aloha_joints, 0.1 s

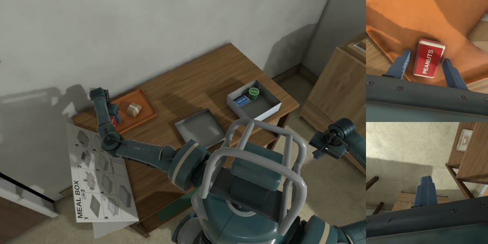R joints 94 39 -83 106 -84 98 -112, 432 -138 138, 1 0 -100, 0 100 0, 0. L joints 109 114 -103 54 -98 89 -31, 84 786 20, 1 -1 -100, 47 -88 2, 65. Torso joints 302. Base. Camera -196 -29 1075, 39 39 -83, 62 -78 -8
[1.897, 1.993, -1.800, 0.935, -1.705, 1.557, -0.547, 0.59, 1.646, 0.673, -1.441, 1.859, -1.467, 1.717, -1.946, 0.00, 0.302, 0.000, 0.000, 0.000]

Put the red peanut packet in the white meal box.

[1.900, 1.995, -1.811, 0.936, -1.701, 1.548, -0.547, 0.59, 1.646, 0.673, -1.441, 1.859, -1.467, 1.718, -1.946, 0.00, 0.302, 0.000, 0.000, 0.000]
